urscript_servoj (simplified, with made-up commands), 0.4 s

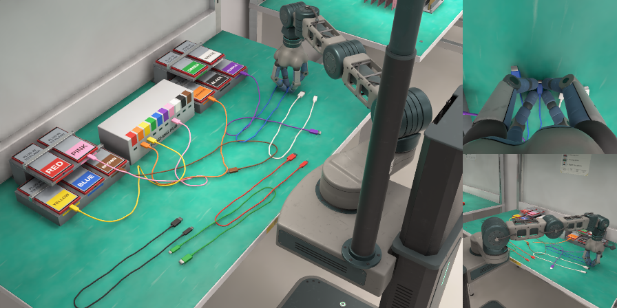R joints 106 -75 81 17 -2 83 -174, 490 -442 18, 0 1 -100, -82 57 0, 17, tips 0 -18 158, 18 0 158, 0 18 158, -18 0 157. Torso joints 562. Base. Camera -368 1107 1201, 44 -62 -64, -82 -58 0
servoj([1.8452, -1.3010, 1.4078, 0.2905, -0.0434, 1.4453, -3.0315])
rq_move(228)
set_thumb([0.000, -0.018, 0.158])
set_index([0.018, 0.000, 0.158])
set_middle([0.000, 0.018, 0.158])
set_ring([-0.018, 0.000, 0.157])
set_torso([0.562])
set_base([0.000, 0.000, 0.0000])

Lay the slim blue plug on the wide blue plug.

servoj([1.8438, -1.3047, 1.4110, 0.2865, -0.0174, 1.4470, -3.0500])
rq_move(255)
set_thumb([0.000, -0.011, 0.154])
set_index([0.008, 0.000, 0.153])
set_middle([0.000, 0.007, 0.153])
set_ring([-0.008, 0.000, 0.152])
